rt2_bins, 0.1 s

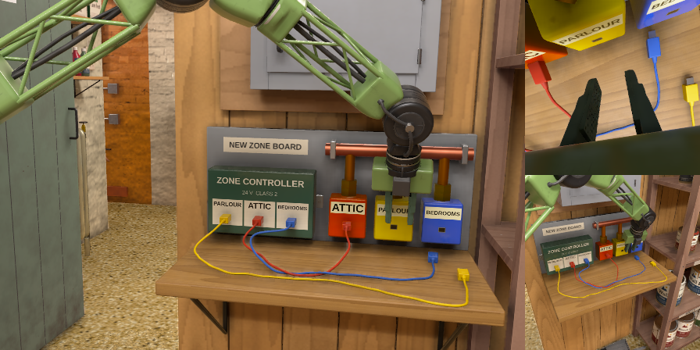R 1067 103 88, 16 35 -92, 90 -43 0, 32. Base. Camera 595 -895 365, 18 97 -17, 98 -18 1

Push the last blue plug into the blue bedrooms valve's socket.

0 143 122 123 128 129 124 177 128 128 128
